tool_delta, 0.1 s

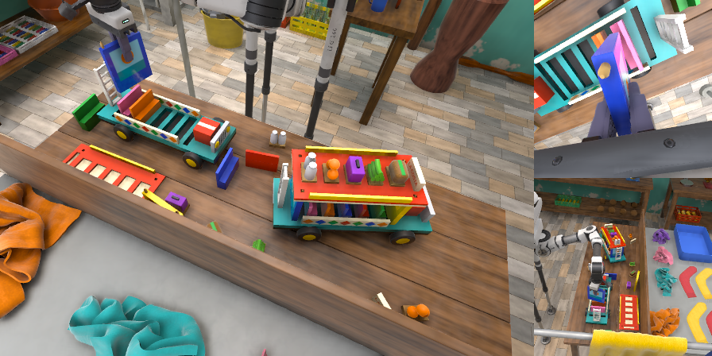R -341 475 704, 0 100 -1, -80 1 60, 14. Base. Camera 721, 5 82 57, 100 -6 0

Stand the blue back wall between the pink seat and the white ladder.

R518528508499501485486 B500500500
